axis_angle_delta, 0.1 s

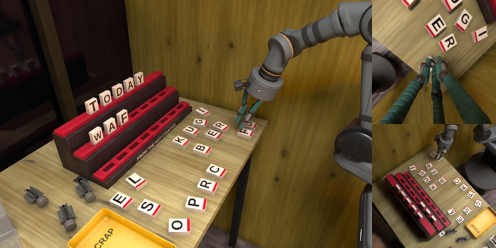R 544 -141 57, 31 -3 -95, 95 2 31, 14. Base. Camera 323 637 571, 41 -72 -55, -87 -50 0

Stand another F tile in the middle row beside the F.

position: -0.7 -1.0 -1.5; rotation: 0.17 0.98 -0.06 7.9
base: 0.0 0.0 0.0
